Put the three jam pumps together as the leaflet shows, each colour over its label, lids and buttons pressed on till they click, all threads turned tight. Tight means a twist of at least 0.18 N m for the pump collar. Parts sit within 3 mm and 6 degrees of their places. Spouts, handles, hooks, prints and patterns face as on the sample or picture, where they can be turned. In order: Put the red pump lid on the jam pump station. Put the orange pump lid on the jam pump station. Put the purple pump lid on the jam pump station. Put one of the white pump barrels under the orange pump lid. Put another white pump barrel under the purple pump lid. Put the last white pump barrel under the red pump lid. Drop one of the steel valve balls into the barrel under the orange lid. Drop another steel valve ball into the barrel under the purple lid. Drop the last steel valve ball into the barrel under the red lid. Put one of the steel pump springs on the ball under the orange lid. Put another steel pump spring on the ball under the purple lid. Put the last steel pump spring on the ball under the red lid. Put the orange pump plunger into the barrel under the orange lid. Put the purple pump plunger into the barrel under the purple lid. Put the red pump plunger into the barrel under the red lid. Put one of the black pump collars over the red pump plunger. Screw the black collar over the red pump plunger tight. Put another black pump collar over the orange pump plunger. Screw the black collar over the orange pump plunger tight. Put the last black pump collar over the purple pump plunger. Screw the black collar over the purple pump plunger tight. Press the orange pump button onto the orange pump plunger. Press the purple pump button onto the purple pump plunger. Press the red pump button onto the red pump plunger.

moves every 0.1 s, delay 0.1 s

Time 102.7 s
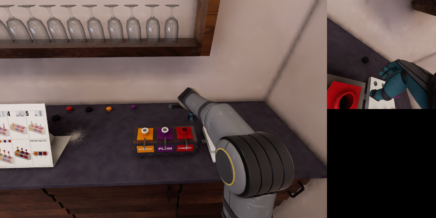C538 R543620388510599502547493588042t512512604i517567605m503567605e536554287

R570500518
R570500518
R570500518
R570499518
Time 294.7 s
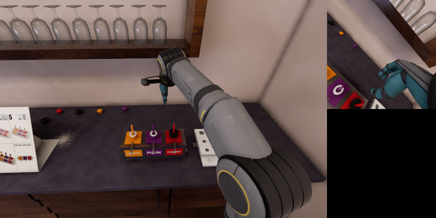C538 R502584376500600500497500600035t513516604i518563605m504564605e533551278

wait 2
B500501500
B500505500
B501512500
B501518500
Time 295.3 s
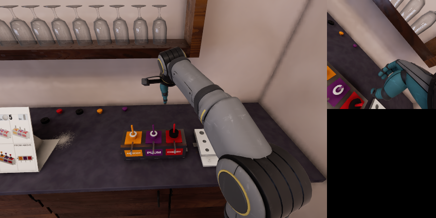C538 R502584376500600500497500600035t513516604i518563605m504564605e531551278

B501524500
B501530500
R500500500 B502537500
B503542500
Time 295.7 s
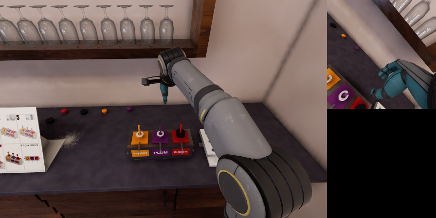C538 R502584376500600500497500600035t513516604i518563605m504564605e530551278

B503547500
B503552500
B503557500
B503561500
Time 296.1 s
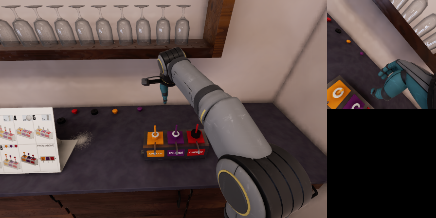C538 R502584376500600500497500600035t513516604i518563605m504564605e529551278

B503564499
B503567499
B504571500
B504574500
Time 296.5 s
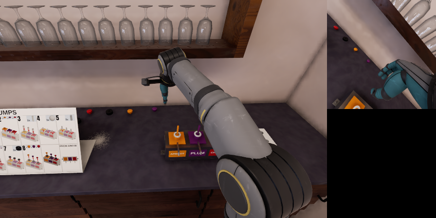C538 R502584376500600500497500600035t513516604i518563605m504564605e529551278

B504576500
B504576500
B504577500
B504578500
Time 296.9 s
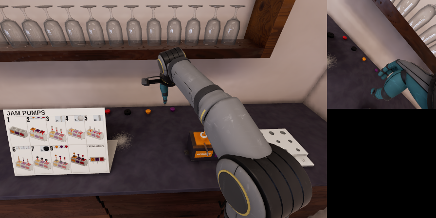C538 R502584376500600500497500600035t513516604i518563605m504564605e529551278

B504578500
B504577500
B504576499
B504575499
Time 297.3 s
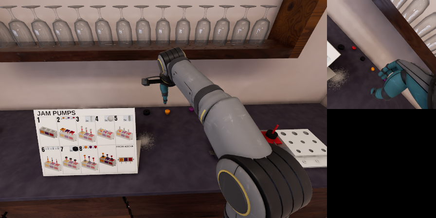C538 R502584376500600500497500600035t513516604i518563605m504564605e529551278

B504573500
B504570500
B504566500
B503562500
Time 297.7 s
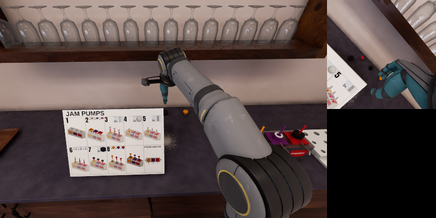C538 R502584376500600500497500600035t513516604i518563605m504564605e530551278

B503559500
B503555500
B503550500
B502544500
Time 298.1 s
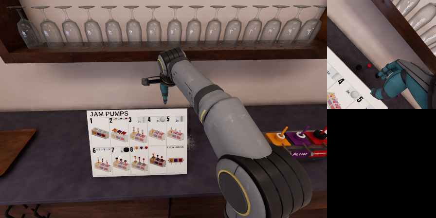C538 R502584376500600500497500600035t513516604i518563605m504564605e531551278

B502539500
B502533500
B502527500
B501521500
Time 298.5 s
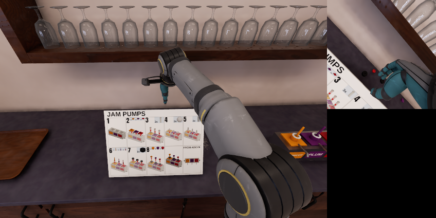C538 R503584376500600500497500600035t513516604i518563605m504564605e532551278

B500515500
B500509500
hold
hold
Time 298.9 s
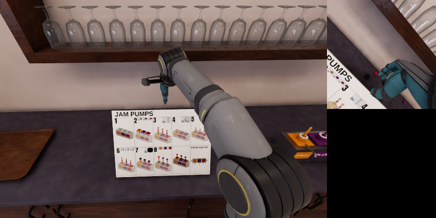C538 R503584376500600500497500600035t513516604i518563605m504564605e533551278

hold
hold
hold
hold
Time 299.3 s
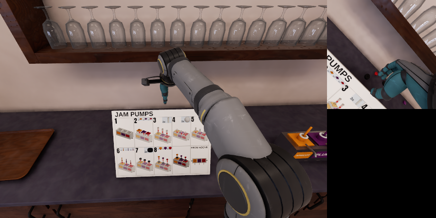C538 R502584376500600500497500600035t513516604i518563605m504564605e533551278

hold
R501501501497500500500
R500502502494500500500
R500505504488500500500
R500507506484500499500
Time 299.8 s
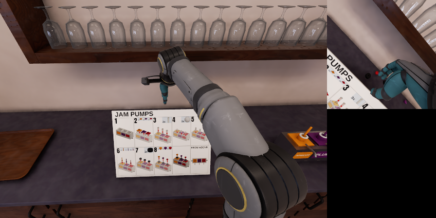C538 R502585376500600495497505600035t513516604i518563605m504564605e532552280

R500508507481500499500
R500509507480500499500
R500508506481500499500
R500508505483500499500
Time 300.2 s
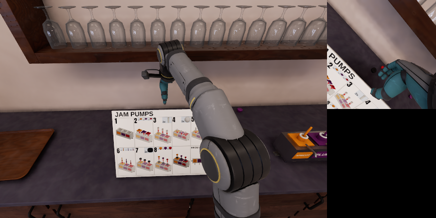C538 R502587378501597475497525597035t513516604i518563605m504564605e528557293

R501506504487500500500
R501504503491500500500
hold
hold
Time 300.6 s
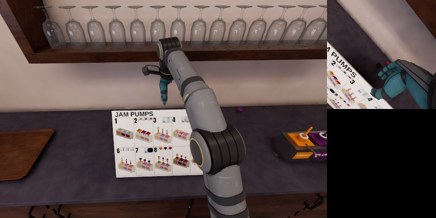C538 R502589378501593463497537593035t513516604i518563605m504564605e527563301

R501500500499500500500
hold
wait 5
R498508498
R495516495
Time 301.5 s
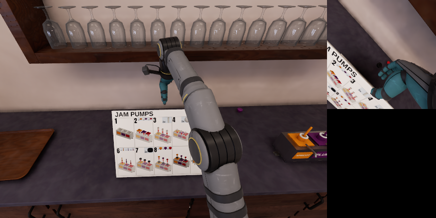C538 R502589378501593463497537593035t513516604i518563605m504564605e526563301

R494524491
R494528488
R497526487
R499521489
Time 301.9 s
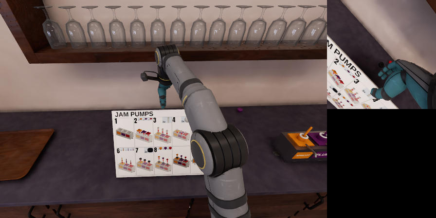C538 R500596376501593462497538593035t513516604i518563605m504564605e527559296

R501513492
R501507496
hold
Rt500502500i500498500m500497500
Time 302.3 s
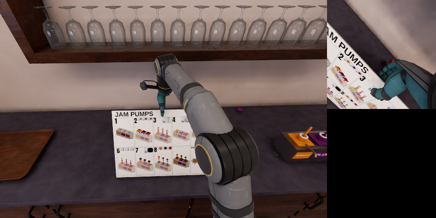C538 R500601373501593463497537593035t513516604i518563605m504564605e528558293

Rt500504500i500496500m500495500
hold
Rt500503500i500496500m500495500
Rt500503500i500496500m500495500
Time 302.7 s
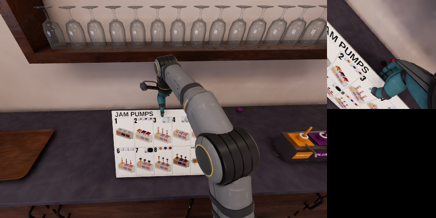C538 R500601373501593463497537593028t513519604i517560605m504559605e528558293

Rm500495500
Rt500503500i500496500m500495500
Rt500503500i500497500m500495500
Ri500496500m500495500
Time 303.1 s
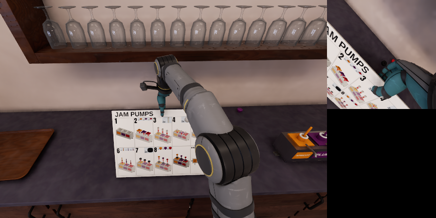C538 R500601373501593463497537593020t513522604i517556605m504554605e528558293

Rt500503500i500496500m500495500
Rt500503501m500495500
Rt500503501i500496501m500495500
Rt499504500i500496500m500495500
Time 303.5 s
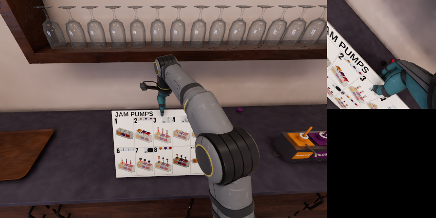C538 R500601373501593463497537593012t513525605i517551605m504548605e528558293

Rt499506500i500495500m500495500
Rt500506500i500494500m500498500
Rt500505500i500495500m500500499
Rt500506500i500495500
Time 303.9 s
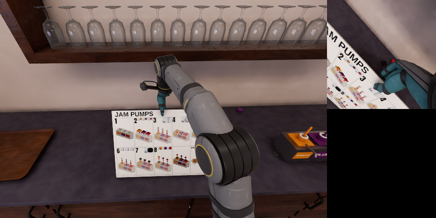C538 R500601373501593463497537593002t513530605i517546606m504544606e528558293

Rt500504499m500498499
Rt501512495i499491496m500494497
Rt503523489i499484492m500490496
Rt504531483i498479488m501488494
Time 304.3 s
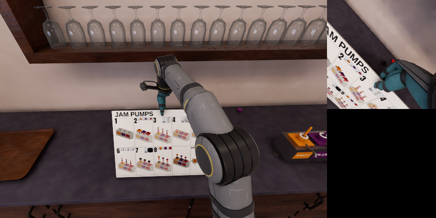C538 R500601373501593462497538593000t513533605i517543606m503544605e528558293

Rt504530484
hold
hold
hold
R501496493503500500500
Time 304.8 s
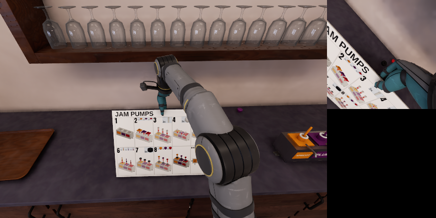C538 R500601373501593463497537593000t512533604i518543605m501543605e528558293

R502492485506500500500
R502488477509500500500
R502485471511500501500
R502485469512500501500
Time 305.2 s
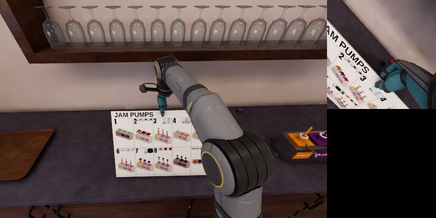C538 R500598368501595470497530595000t512533604i518543605m501543605e530553284

R502486468513500501500
R502486468513500501500
R502487467513500500500
R502486467513500500500
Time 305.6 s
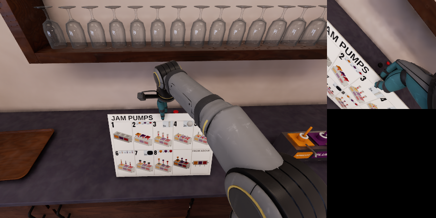C538 R500594358500599484497516599000t512533604i518543605m501543605e536549269

R502485468512500500500
R502478475509500501500t504530483i498480489m503489493
R501473484506500501500
R501472492
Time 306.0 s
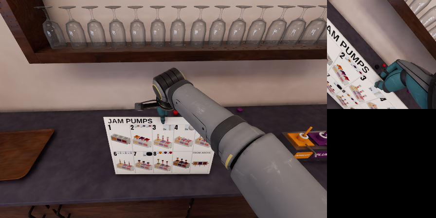C538 R500589350500600495497505600000t512533604i518543605m503543605e540549257

R501477497
R501484500
hold
hold
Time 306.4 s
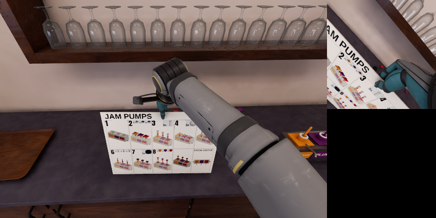C538 R500583349500600496497504600000t513534604i518543605m504543605e540549257

hold
hold
B500501500
B500507500
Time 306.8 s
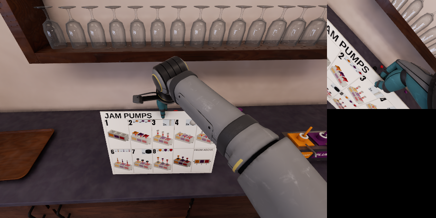C538 R500583349500600496497504600000t513534604i518543605m504543605e540549257

B500520500
B500535500
R496500500 B500548500
B500557500
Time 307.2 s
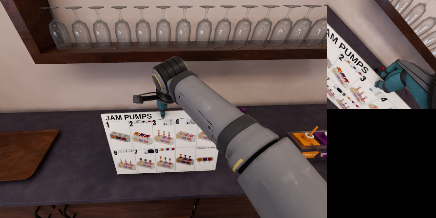C538 R500583349500600496497504600000t513534604i518543605m504543605e540549257

B500563501
B499564501
B499562500
B500555500
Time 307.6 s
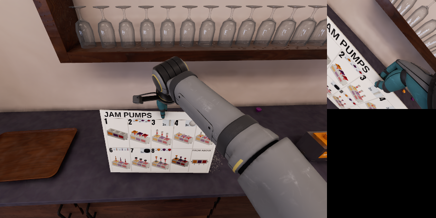C538 R500583349500600496497504600000t513534604i518543605m504543605e541549257

B500545500
B500532500
B500517500
hold
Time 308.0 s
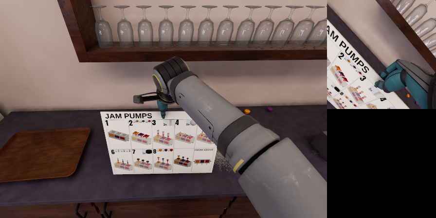C538 R501583349500600496497504600000t513534604i518543605m504543605e542549257

hold
hold
hold
hold
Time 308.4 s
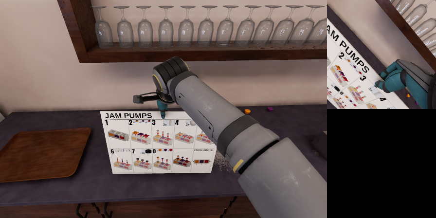C538 R500583349500600496497504600000t513534604i518543605m504543605e540549257

hold
R501500501
R501506501
R502514501
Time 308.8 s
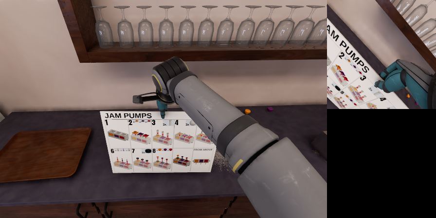C538 R500583349500600496497504600000t513534604i518543605m504543605e540549257

R502522502
R502526505499501500500
R501524513495501499500t503529484i498479488m501489494
R500519522492500499500
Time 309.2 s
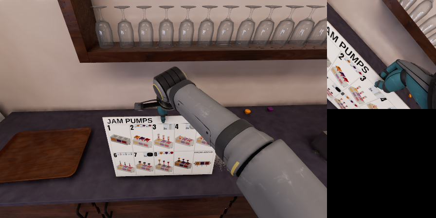C538 R501591350500600495498505600000t513534604i518543605m503543605e540549257

R499513529489500500500
R500510532488500500500
R500509531488500500500m503488493
R500510531488500500500
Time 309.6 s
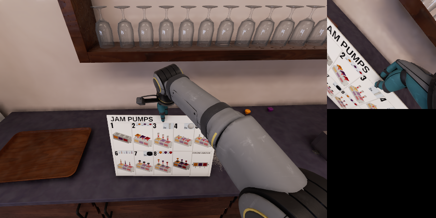C538 R500595359500599483498517598000t512534604i518543605m502543605e535550270

R500510529489500500500
R500511528489500500500m501489494
R500511525490500500500
R500511524491500500500
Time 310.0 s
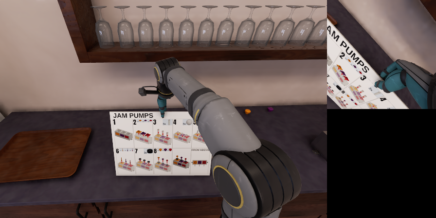C538 R500598367500596471498529596000t512534604i518543605m501543605e531553283

R500510520492500500500m503488493
R500508517493500500500
R500506511
Rm500489494
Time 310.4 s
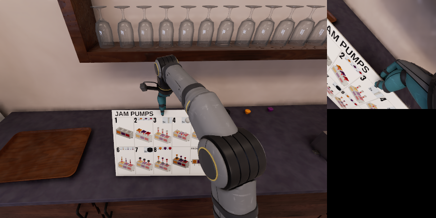C538 R500601373501593463498537593000t513534604i518543605m505543605e528557292

hold
Rm499490495
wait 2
Rt501516494i499489495m497495498
Rt500499500i500499500m500499500
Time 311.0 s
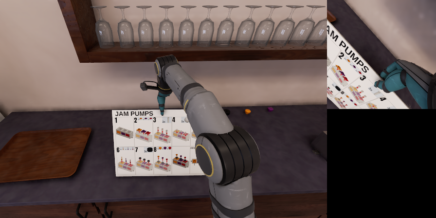C538 R500601373501593463498537593000t513534604i518543605m507543605e528558293

Ri500501500m501501500
Rt500499500i499501500
Rt500499499i500502499m501502499
R501500500t500498499i500503499m501503499
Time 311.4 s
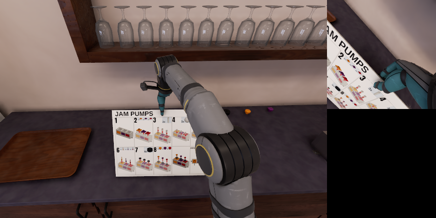C538 R500601373501593463498537593001t514531605i518545606m508545606e528558293

Rt499492500i500511500m500508500
Rt499486500i501514500m499512500
Rt499489501i500513501m497511500
Rm496508499
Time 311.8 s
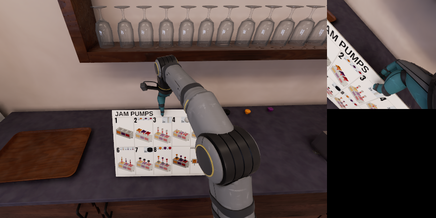C538 R500601373501593463498537593020t513522604i519555605m508555606e528558293

Rt500498500i499504500m497504500
Rm498502500
hold
hold
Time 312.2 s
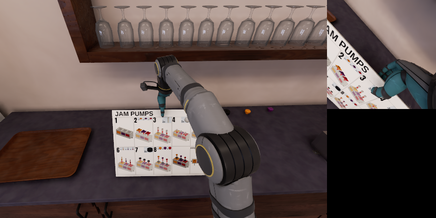C538 R500601373501593463498537593030t513518604i518561605m504560605e528558293

R501496502
R501489506
R501480511
R501474515
R500473516
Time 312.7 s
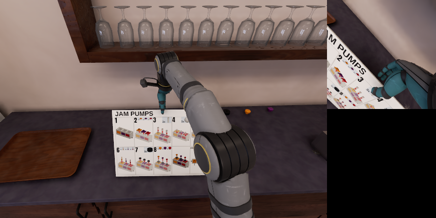C538 R500596376501593463498537593030t513518604i518561605m504561605e527560296

R500477513
R500483509
hold
hold
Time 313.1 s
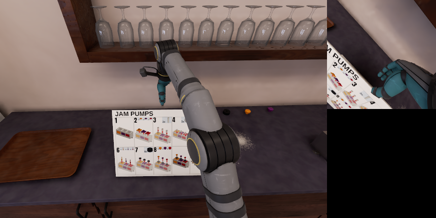C538 R500590379501593463498537593030t513518604i518561605m504561605e525565303

hold
hold
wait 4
R495502505502498500500t500494500i500505500m500506500
R489504510505496500500t500488500i500511500m500511500
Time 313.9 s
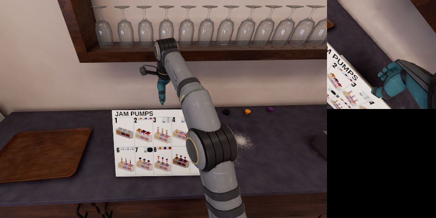C538 R499590380501593463498537593032t513517604i518562605m504562605e525565303

R478507517510492501500t500486500i500514500m500514500
R471510522513489502500t500489500
R466516525516487503500
R466522525518486503500
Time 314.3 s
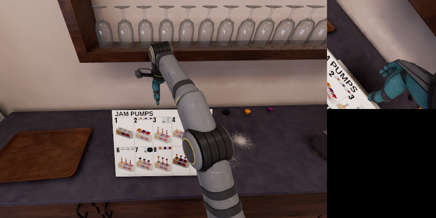C538 R492593386503597474488526596059t512504604i518575605m504575605e523566304

R469529523519486504500
R474534518519486505500
R480536514517487505500
R486535509514488504500
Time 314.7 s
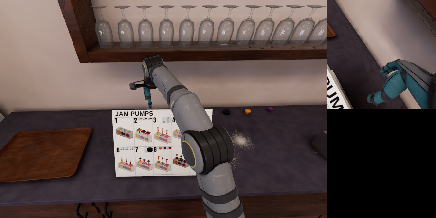C538 R483603393501600494473506596060t512503604i518576605m504575605e523563300

R491529506511491503500
R495521503508494503500
R498512502
hold
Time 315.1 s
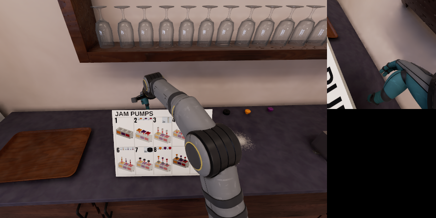C538 R480611395498600504465496593060t512503604i518576605m504575605e525562298

R501501501501499500500
R501500500
hold
hold
